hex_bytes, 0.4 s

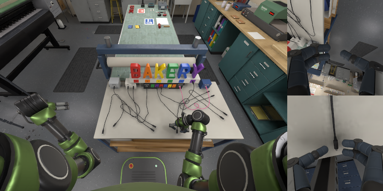R 251 803 251, -2 100 -6, 98 0 -20, 29, tips 0 -23 129, 12 22 130, -12 22 130. L -488 586 320, 12 87 48, -98 19 -10, 21, tips 0 20 130, 12 -18 131, -12 -18 131. Base. Head 0 55. Camera 829, 0 82 57, 100 0 0

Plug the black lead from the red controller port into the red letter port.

7F880C8F8800800800DD580082D7EC8007EB7F98007EB7F9800800800800800800D64800800800800800800800800800800800800800800
